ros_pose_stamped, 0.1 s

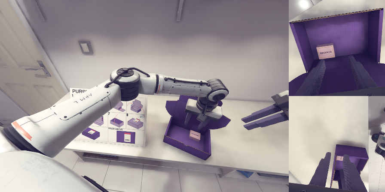R 590 -257 190, 0 44 -90, -100 1 1, 30. L 550 -57 110, 18 0 -98, 0 100 0, 58. Base. Head 26 38. Camera 147 37 555, 71 35 -62, 44 -90 0
right_pose: {position: {x: 0.5902, y: -0.2575, z: 0.1901}, orientation: {x: -0.684, y: 0.693, z: 0.162, w: 0.157}}
right_gripper: {position: 0.0301}
left_pose: {position: {x: 0.5497, y: -0.0572, z: 0.1100}, orientation: {x: -0.002, y: 0.996, z: -0.001, w: 0.093}}
left_gripper: {position: 0.0578}
base: {forward: 0.0000, left: 0.0000, turn_left: 0.000}
head: {pan: 0.454, tilt: 0.665}

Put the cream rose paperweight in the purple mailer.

right_pose: {position: {x: 0.5904, y: -0.2568, z: 0.1900}, orientation: {x: -0.684, y: 0.694, z: 0.162, w: 0.157}}
left_pose: {position: {x: 0.5321, y: 0.0036, z: 0.1163}, orientation: {x: -0.003, y: 0.996, z: 0.000, w: 0.088}}
left_gripper: {position: 0.0528}
base: {forward: -0.0001, left: 0.0000, turn_left: 0.000}
